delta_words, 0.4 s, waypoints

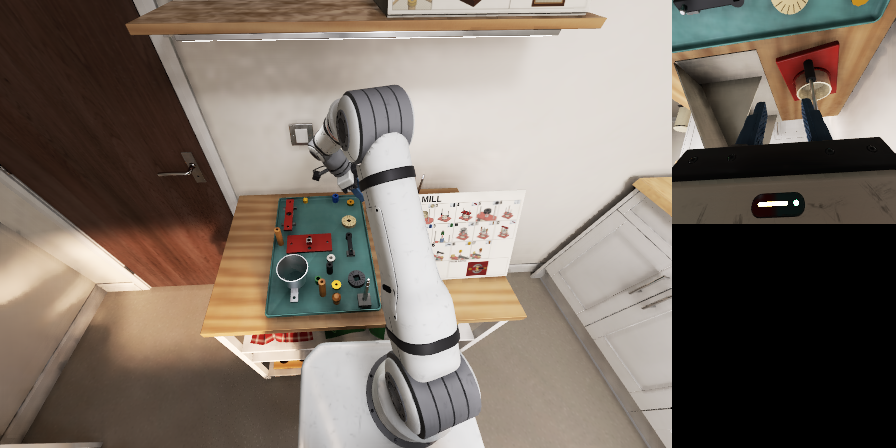R 88 588 640, 56 83 2, -2 -1 100, 40. Base. Head -2 50. Camera 1638, 0 76 65, 100 0 0

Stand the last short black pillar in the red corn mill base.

R left 83 down 57 near 114 cw 17 B500500500
